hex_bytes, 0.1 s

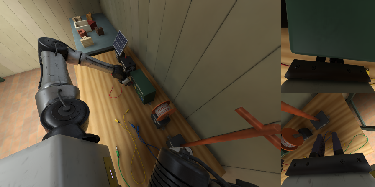R 135 341 -35, 48 88 1, 2 0 -100, 23. L -95 619 503, 35 92 18, 45 0 -89, 13. Base. Head 63 57. Camera 679, 0 84 54, 100 0 0

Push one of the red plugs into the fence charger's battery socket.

800800800800800800C1C800800800800800800B45800800800800800
